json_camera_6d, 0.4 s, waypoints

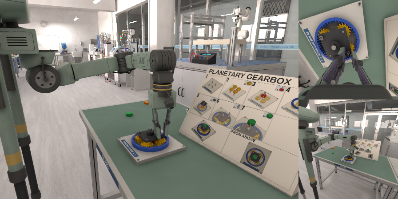R 44 112 669, 0 96 27, 97 -7 23, 17. Base. Camera 354, 0 -96 -27
{"arm": {"position": [0.044, 0.112, 0.669], "rotation": [-0.237, -0.262, 0.936, 0.972, -0.068, 0.227], "gripper": 0.017}, "base": [0.000, 0.000, 0.000]}

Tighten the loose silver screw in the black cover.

{"arm": {"position": [0.048, 0.111, 0.672], "rotation": [-0.904, -0.112, 0.412, 0.427, -0.246, 0.870], "gripper": 0.017}, "base": [0.000, 0.000, 0.000]}
